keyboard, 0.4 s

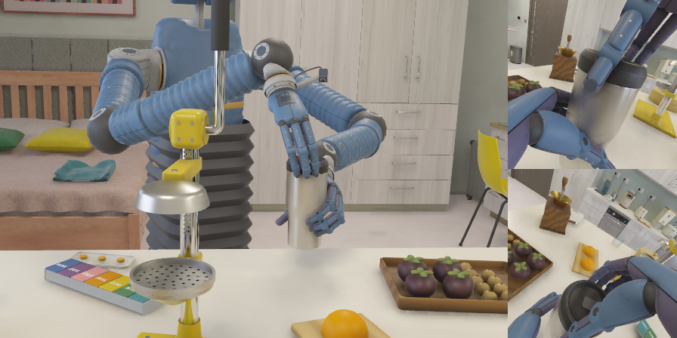R 110 247 1155, 25 97 -1, 4 -2 -100, 79, tips 17 -7 145, 23 87 142, 6 88 142, -11 82 137. L 91 353 1151, -60 47 -65, -70 10 71, 68, tips 6 -1 144, 20 -83 142, 5 -85 143, -12 -89 137. Camera 461, 1 22 98, 100 -2 0

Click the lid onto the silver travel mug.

R> r17 x14 thumb -1 -19 1 index 1 10 3 middle 0 5 2 ring 0 3 0 L> x15
